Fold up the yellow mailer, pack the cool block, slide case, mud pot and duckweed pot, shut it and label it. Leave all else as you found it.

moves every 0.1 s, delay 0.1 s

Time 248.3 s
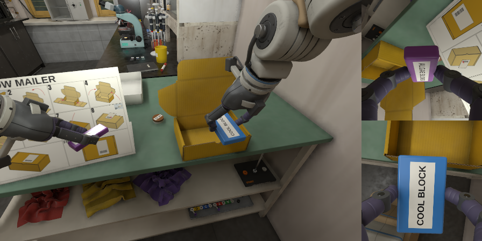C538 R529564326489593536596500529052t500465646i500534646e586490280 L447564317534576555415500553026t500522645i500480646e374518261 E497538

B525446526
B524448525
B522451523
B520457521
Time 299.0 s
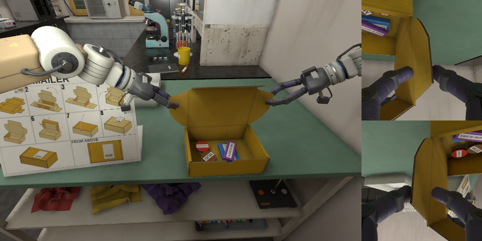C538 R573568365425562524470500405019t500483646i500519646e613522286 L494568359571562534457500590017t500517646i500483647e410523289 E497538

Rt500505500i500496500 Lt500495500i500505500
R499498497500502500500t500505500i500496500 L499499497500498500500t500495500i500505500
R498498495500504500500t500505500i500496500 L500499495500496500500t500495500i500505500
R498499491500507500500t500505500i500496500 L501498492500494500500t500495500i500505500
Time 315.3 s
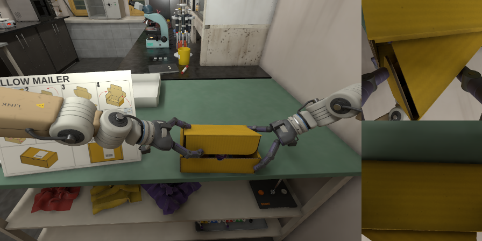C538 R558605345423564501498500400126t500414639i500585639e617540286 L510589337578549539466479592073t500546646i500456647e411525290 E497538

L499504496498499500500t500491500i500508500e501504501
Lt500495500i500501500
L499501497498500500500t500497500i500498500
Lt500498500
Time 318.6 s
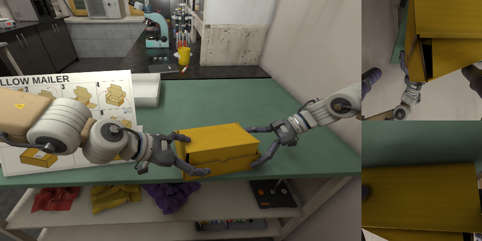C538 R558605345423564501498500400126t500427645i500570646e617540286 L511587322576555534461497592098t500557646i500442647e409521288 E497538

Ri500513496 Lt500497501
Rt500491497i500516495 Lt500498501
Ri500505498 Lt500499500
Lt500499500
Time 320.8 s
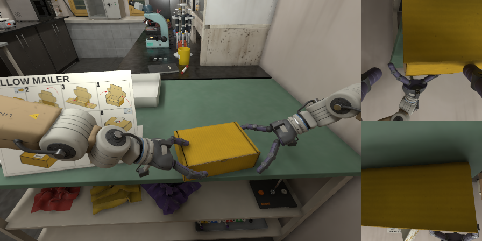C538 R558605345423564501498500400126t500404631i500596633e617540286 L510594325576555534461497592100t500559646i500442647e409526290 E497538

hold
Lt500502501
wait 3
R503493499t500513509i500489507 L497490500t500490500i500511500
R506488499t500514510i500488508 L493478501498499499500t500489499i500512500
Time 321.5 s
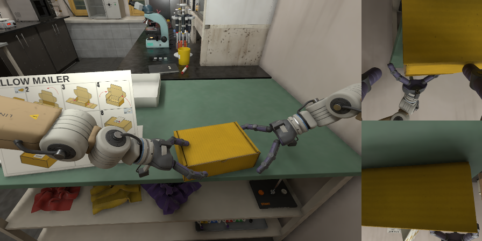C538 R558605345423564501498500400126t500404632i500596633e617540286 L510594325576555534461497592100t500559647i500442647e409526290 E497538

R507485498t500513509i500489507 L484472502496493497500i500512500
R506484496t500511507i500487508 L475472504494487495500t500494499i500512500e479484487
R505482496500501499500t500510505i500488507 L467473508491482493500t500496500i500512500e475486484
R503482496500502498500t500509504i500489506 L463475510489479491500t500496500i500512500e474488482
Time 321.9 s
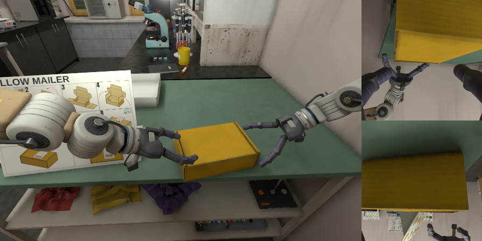C538 R562599344423564502498500400126t500421643i500581642e618537285 L502582327574554541449506586072t500547646i500457647e402519285 E497538

R500481495500503498500t500507502i500489503 L461476511489478491500t500493500i500512500
R498479494500504499500t500505501i500489501 L461476511489478492500t500492500i500512500
R496478492500505498500t500504500i500487500 L461475511489477491500t500489500i500512500
R493477492500505497500t500505500i500488500 L461475511489477491500t500488500i500505500
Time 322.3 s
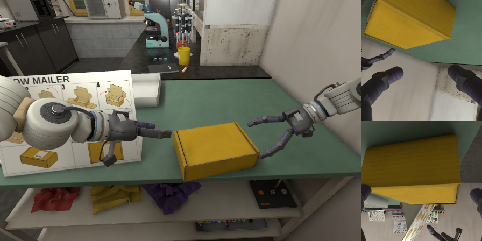C538 R562591343425566506492500400120t500430646i500567647e622534281 L485572332565552555426527562051t500539646i500471647e391514276 E497538

R492476491499505497500t500510500i500488500 L460475512489477491500t500488500i500505500e489483479
R492476491499506497500t500510500i500488500 L460475512488477492500t500489500i500503500e493481480
R492477491500506497500t500509500i500488500 L461474512488476492500t500494499i500513497e495483482
R493479492500505498500t500507500i500488500 L465476510490478492500t500496500i500502500e497486485
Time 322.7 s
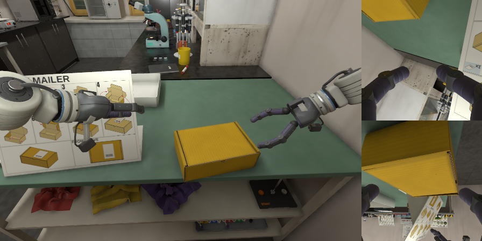C538 R559580339430570513482500402092t500442646i500550647e627529275 L465560338549555567415548522028t500524646i500479646e384506264 E497538

R495486495t500507500i500488500 L478485506494486495500t500492498i500512497
Rt500507500i500488500 L492495502t500499500i500496501
R499499499500500500500t500508500i500488500 Li500496501
Rt500509500i500488500 Lt500503501
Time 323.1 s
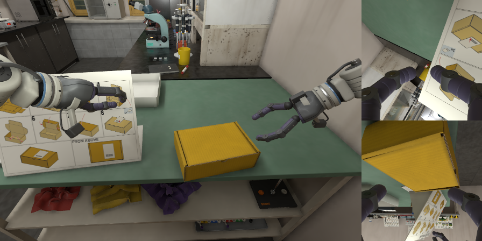C538 R558577338431571514480500402072t500449646i500538647e627528275 L459557340543557570416553509019t500520645i500484645e383503262 E497538

Rt500509500i500488500
Rt500509500i500488500
Rt500511500i500488500
Rt500512500i500488500 L500499499
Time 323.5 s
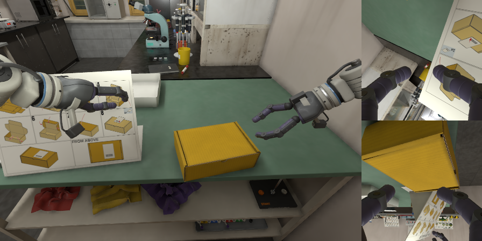C538 R558577338431571515480500402048t500460646i500525647e627528275 L459557340543557570416553509026t500522646i500479647e383503262 E497538

Rt500512500i500488500 L501499499
Rt500513500i500494500
Rt500513500i500494500
Rt500513500
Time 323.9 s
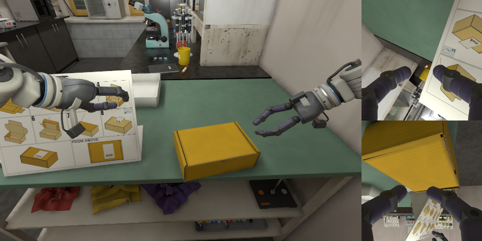C538 R558577338431571515480500402021t500476647i500513647e627528275 L460557340543557570416553509026t500522646i500479647e384503262 E497538

Rt500505499i500497499
Rt500508496i500486494
Rt500505500i500499500
Rt500510497i500488495
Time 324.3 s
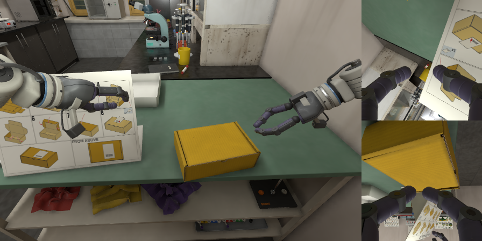C538 R558577338431571515480500402002t500487644i500505644e627528275 L460557340543557570416553509026t500522646i500479647e384503262 E497538

Rt500516493i500480488 B499503498
Rt500500501i500505502 B497507496
Rt500498502 B495510494
Rt500497502i500508503 L498499498500500500500 B493513493
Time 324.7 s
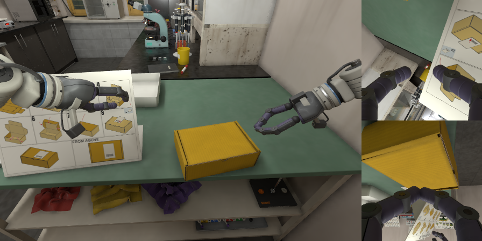C538 R558577338431571515480500402000t500490645i500506645e627528274 L459557340543557570416553509026t500522646i500479647e383503262 E497538

Ri500504501 B492516491
Rt500499500 B491520489
Rt500501500 B489523487
Rt500501500 B487526484
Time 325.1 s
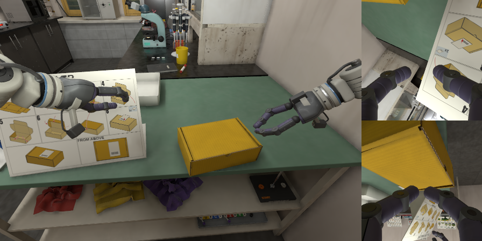C538 R558577338431571515480500402005t500489646i500510646e628528276 L459557340543557570415553509026t500522646i500479647e384503262 E497538

B486530483
B485532482
B483536480
R499498499 B482538478
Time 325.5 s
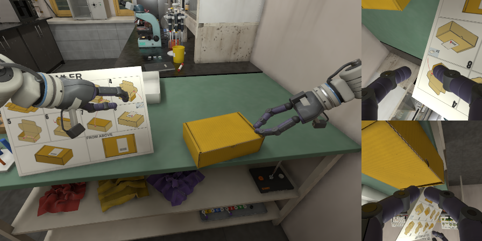C538 R558577338431571515480500402004t500489646i500510646e629528276 L459557340543557570415553509026t500522646i500479647e385503262 E497538

B481541476
B480544475
B479546474
B478548472
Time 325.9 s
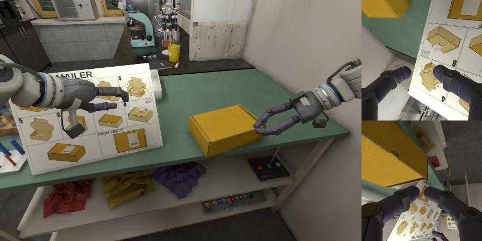C538 R558577338431571515480500402004t500490646i500510646e627528275 L459557340543557570415553509026t500522646i500479647e384503262 E497538

B476551471
B476553470
B475555469
B474556468
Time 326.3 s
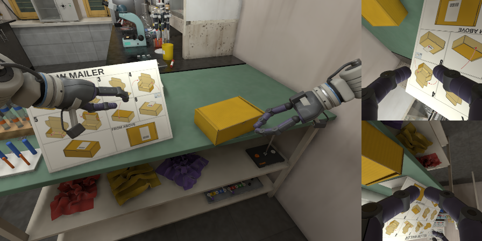C538 R558577338431571515480500402004t500490646i500510646e629528278 L459557340543557570415553509026t500522646i500479647e386503263 E497538

B474558467
B473560466
B472562465
B472562464
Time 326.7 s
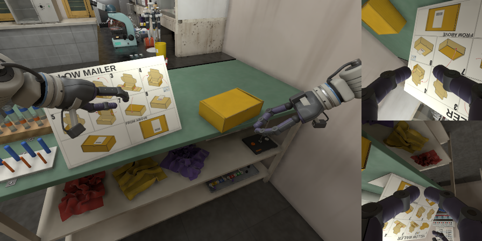C538 R558577338431571515480500402004t500490646i500510646e627528275 L459557340543557570415553509026t500522646i500479647e384503262 E497538

B471563464
B471564464
B471565463
B471565463
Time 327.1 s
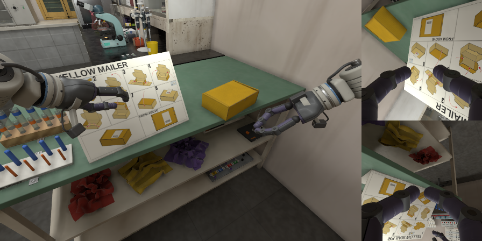C538 R558577338431571515480500402004t500490646i500510646e627528275 L460557341543557570415553509026t500522646i500479647e384503263 E497538

B470567462
B470567462
B471565463
B470567462
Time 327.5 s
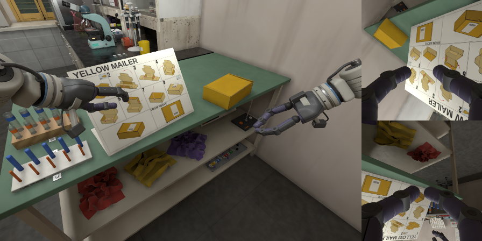C538 R558577338431571515480500402004t500490646i500510646e630528279 L459557341543557570415553509026t500522646i500479647e387503263 E497538

B471565463
B471565463
B471565463
B471564464
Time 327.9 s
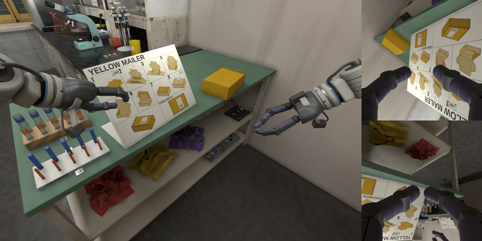C538 R558577338431571515480500402004t500490646i500510646e630528278 L460557341543557570415553509026t500522646i500479647e386503263 E497538

B471563464
B473561465
B473559467
B474557468
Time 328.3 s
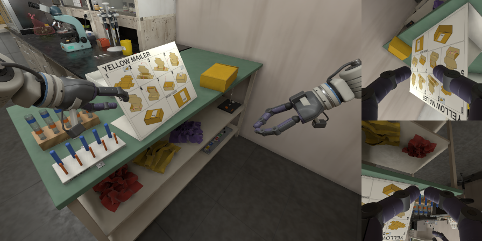C538 R558577338431571515480500402004t500490646i500510646e627528275 L460557341543557570416553509026t500522646i500479647e384503263 E497538

B475557468
B475555469
B476552470
B477549471
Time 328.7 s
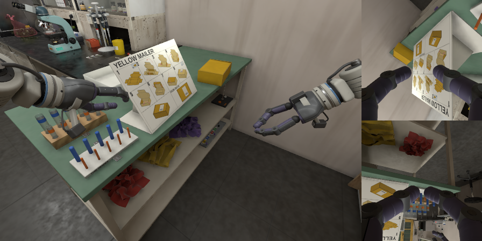C538 R558577338431571515480500402004t500490646i500510646e629528278 L460557341543557570416553509026t500522646i500479647e386503263 E497538

B478548473
B479546474
B480543475
B481540477
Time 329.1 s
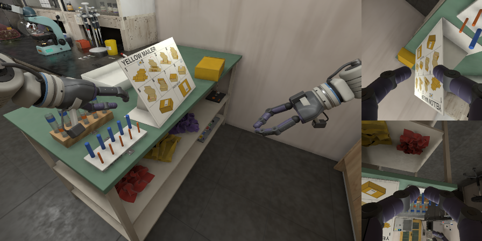C538 R558577338431571515480500402004t500490646i500510646e628528275 L460557341543557570416553509026t500522646i500479647e384503263 E497538

B483537479
B484535480
B485532482
B486529483
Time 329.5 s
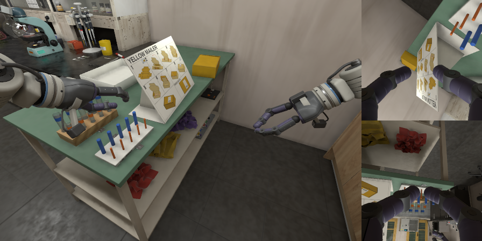C538 R558577338431571515480500402004t500490646i500510646e627528275 L460557341543557570415553509026t500522646i500479647e384503262 E497538

B488526485
B490522488
B491519489
B492516491
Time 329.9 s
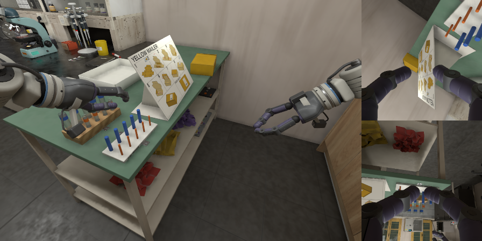C538 R558577338431571515480500402004t500490646i500510646e628528276 L460557341543557570416553509026t500522646i500479647e385503263 E497538

B494513493
B496509495
B497505497
B499503498
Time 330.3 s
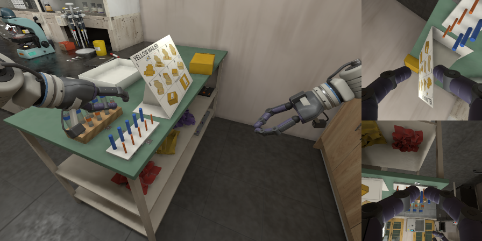C538 R558577338431571515480500402004t500490646i500510646e628528275 L460557341543557570416553509026t500522646i500479647e384503262 E497538

B501506496
B502514492
B503525486
B505536480
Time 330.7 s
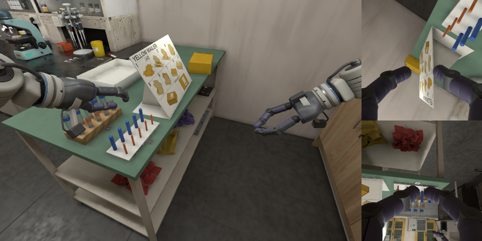C538 R557577338430570515480500402004t500490646i500510646e627528275 L459557340543557570415552509026t500522646i500479647e384503261 E497538

B507545475
B509553471
B509559468
B510563465
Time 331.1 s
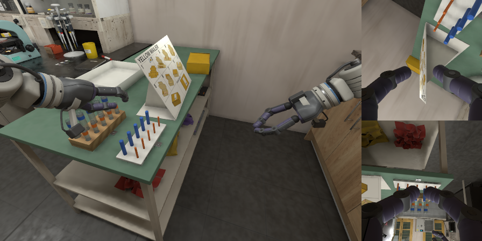C538 R557577338431571515480500402004t500490646i500510646e629528276 L459557341543557570415553509026t500522646i500479647e386503261 E497538

L499498498 B510565464
B510563466
B510562466
B509557468
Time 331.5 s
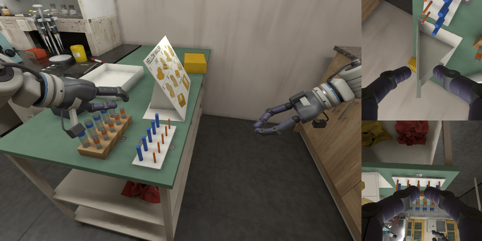C538 R558577338431571515480500402004t500490646i500510646e630528276 L460557341543557570415553509026t500522646i500479647e387503261 E497538

B508550472
B506542478
B504532483
B503521488
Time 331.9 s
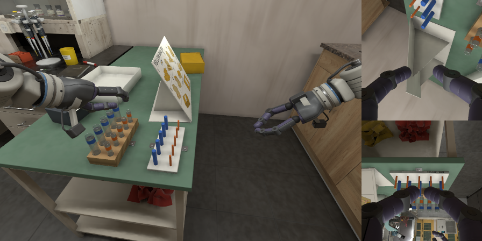C538 R558577338431571515480500402004t500490646i500510646e629528275 L460557340543557570416553509026t500522646i500479647e386503261 E497538

B501510494
hold
hold
hold
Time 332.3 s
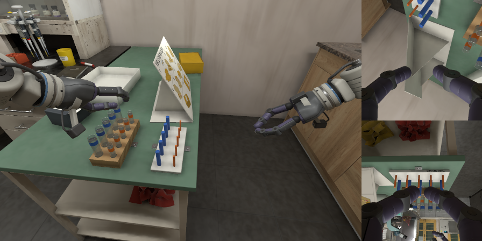C538 R558577338431571515480500402004t500490646i500510646e627528275 L460557340543557570415553509026t500522646i500479647e384503262 E497538

hold
L481502507502493491500
L464506515504485482500
L455508518505482478500
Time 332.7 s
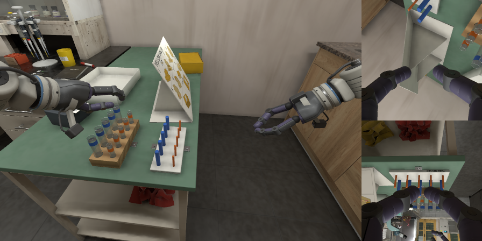C538 R558577338431571515480500402004t500490646i500510646e627528275 L454558343543552574420560504026t500522646i500479647e381506261 E497538

L456507517505483479500
L457507517505483479500e480534487
L459507518505482479500e486528490
L459507518505482479500e490526493
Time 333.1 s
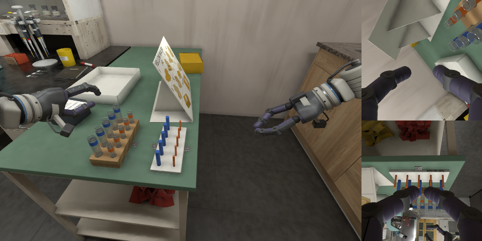C538 R558577338431571515480500402004t500490646i500510646e627528275 L435561352535534587444582490026t500522646i500479647e369522255 E497538

L458507517505482479500
L459508517505483479500e495527498
L460511518505483479500
L464517518505483481500
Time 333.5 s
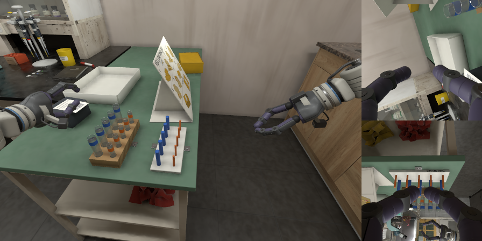C538 R558576338431571515480500402004t500490646i500510646e627528275 L417564360519520596476596485026t500522646i500479647e365533252 E497538

L470520517505485483500
L477525514504488486500
L483529512504490488500
L488531510503491490500
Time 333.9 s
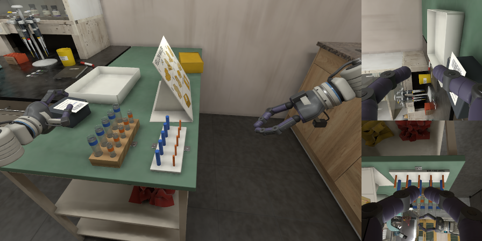C538 R558576338431571515480500402004t500490646i500510646e627528275 L404574367502511599502599489026t500522646i500479647e367542256 E497538

L490533510502492491500
L491532510502493492500e517521520
L492530509502493492500e518520519
L495518505
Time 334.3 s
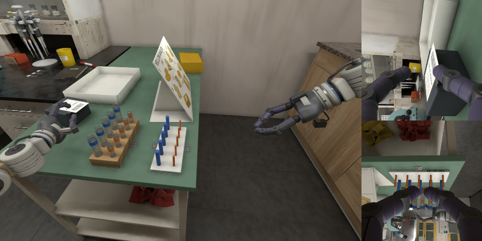C538 R558577338431571515480500402004t500490646i500510646e627528274 L398591373491508599519598493026t500522646i500479647e375553266 E497538

hold
hold
hold
hold
L500499499
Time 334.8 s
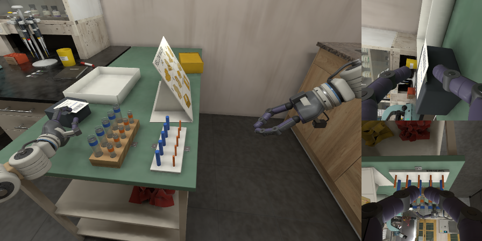C538 R558577338431571515480500402004t500490646i500510646e627528274 L398593373490508599520598494026t500522646i500479647e375554266 E497538

L501501504
L501503513500499500500
L501504519
L500504519
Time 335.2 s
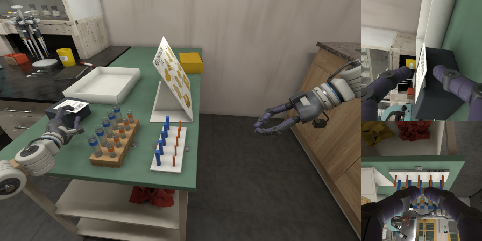C538 R558577338431571515480500402004t500490646i500510646e627528275 L398594377489508599520598494026t500522646i500479647e377556268 E497538

L498502518
L497500517
L496500515
L496500516
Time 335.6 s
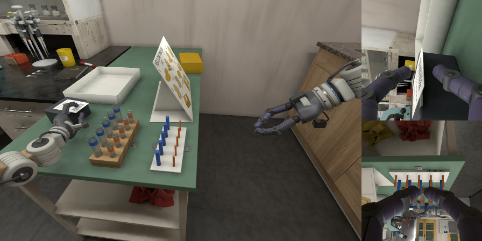C538 R558577338431571515480500402004t500490646i500510646e627528274 L397595386489508599520598494026t500522646i500479647e382558273 E497538

L497499512e512502510
L499498504e507499506
hold
L499498499
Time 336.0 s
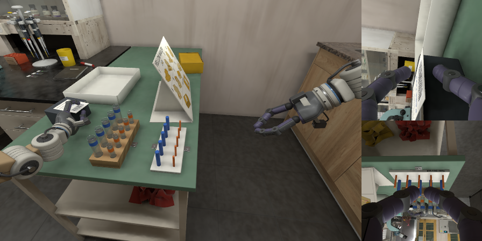C538 R558577338431571515480500402004t500490646i500510646e627528274 L396596390489508599520598494026t500522646i500479647e386559276 E497538

hold
hold
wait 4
Lt500496500i500505500
L500498498
